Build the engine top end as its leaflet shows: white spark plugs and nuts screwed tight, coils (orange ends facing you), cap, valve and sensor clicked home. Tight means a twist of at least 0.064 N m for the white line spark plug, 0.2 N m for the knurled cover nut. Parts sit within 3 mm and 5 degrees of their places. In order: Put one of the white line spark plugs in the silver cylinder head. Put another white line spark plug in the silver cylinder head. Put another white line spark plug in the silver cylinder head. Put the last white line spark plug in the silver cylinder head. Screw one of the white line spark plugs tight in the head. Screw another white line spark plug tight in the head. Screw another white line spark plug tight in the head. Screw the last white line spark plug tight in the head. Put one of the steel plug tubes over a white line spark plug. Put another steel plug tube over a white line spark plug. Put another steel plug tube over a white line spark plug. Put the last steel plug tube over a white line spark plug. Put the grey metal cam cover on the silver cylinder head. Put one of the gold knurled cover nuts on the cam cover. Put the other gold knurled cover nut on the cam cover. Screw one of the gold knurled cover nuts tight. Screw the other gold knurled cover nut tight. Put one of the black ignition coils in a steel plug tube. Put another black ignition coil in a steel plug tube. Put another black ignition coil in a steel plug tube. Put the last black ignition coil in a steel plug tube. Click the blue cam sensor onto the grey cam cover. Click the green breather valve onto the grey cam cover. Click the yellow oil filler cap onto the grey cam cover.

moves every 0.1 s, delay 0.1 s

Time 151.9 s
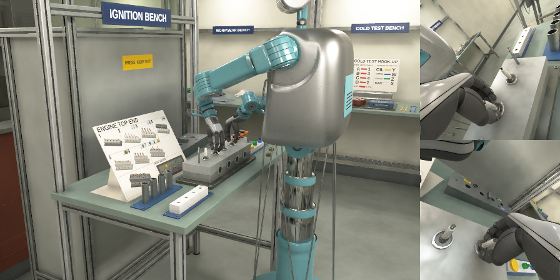C514 R527613696500600500442500581022t514528624i524565626m507566625e608584702 L506613659500600500445500584023t515472625i524435625m506434626e499541617

R500470502 L500470499500498500500
R499472510500496500500 L496473496500489500500
R498475519500491500500 L491479490500478500500
R498481530500486500500 L485488483500465500500e483497463
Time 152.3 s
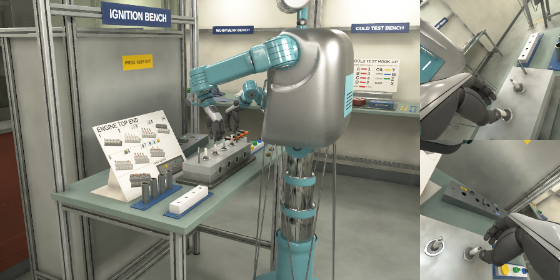C514 R527600699500600500439500579022t515528624i524565626m507566625e604583704 L505601657499600500436499577022t515472625i524435625m506434626e494535613

R497486538500483500500 L481496478500454499500e483500451
R497489542500481500500 L480499476500449499500e486503442
R499490542500481500500 L480499475500447499500e491503437
R503489540500481500500 L479499475500447500500e496501435
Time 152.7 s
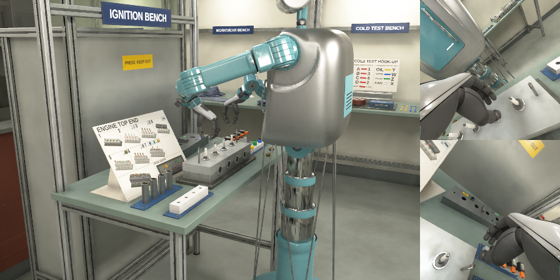C514 R526595715500600500421500561022t515528624i524565626m507566625e608578719 L497599648500600500402500520022t515472625i524435625m506434626e487535594

R507488539500481500500 L479499475500448500500e501499436
R513489536500481500500 L480500475501448500500e507497435
R520489534500481500500 L479500475501447500500e512494437
R526488530499481500500 L479500475501447500500e516491442
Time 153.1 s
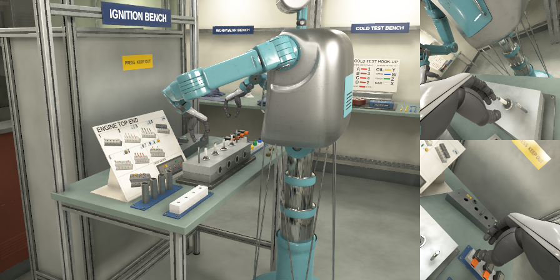C514 R530590731500600500407500536022t515528624i524565626m507566625e618569734 L488598638499600500416499445022t515472625i524435625m506434626e487535566

R531489527499481500500 L480500475500448499500
R534490522500481500500 L480500476500448499500
R536490518500481500500e543463513 L480501476501448500500
R536491513499482500500e539465507 L482505478501451500500
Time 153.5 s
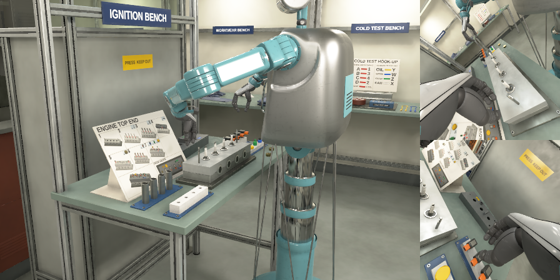C514 R544585742500600501400500508022t515528624i524565626m507566625e636554744 L479599627500600499479499402022t515472625i524435625m506434626e495530543

R535492509499483499500e534471501 L484508481501454500500e518501477
R535493506500483499500 L484510482500455500500e519514483
R537493505500483500500 L483512481500454500500e520522487
R539493505500482500500 L482513479500451500500e516523494
